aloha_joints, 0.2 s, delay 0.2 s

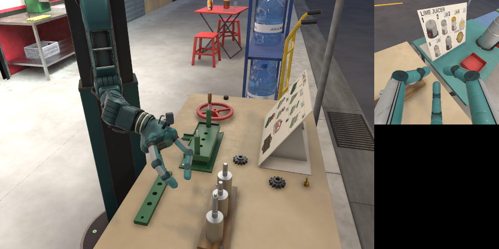R joints -3 -1 105 63 -57 65, 550 133 250, 79 21 -58, 4 -95 -30, 32, tips 0 -24 152, 21 12 152, -21 12 152. Torso joints 823. Base. Camera 1100 19 719, -84 22 -49, 26 96 -2
[-0.054, -0.020, 1.825, 1.094, -0.995, 1.137, 0.22, 0.000, -0.024, 0.152, 0.021, 0.012, 0.152, -0.021, 0.012, 0.152, 0.823, 0.000, 0.000, 0.000]

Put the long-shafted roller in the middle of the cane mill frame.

[-0.227, 0.166, 1.693, 0.889, -1.112, 1.505, 0.22, 0.000, -0.024, 0.153, 0.021, 0.013, 0.152, -0.022, 0.012, 0.152, 0.823, 0.000, 0.000, 0.000]
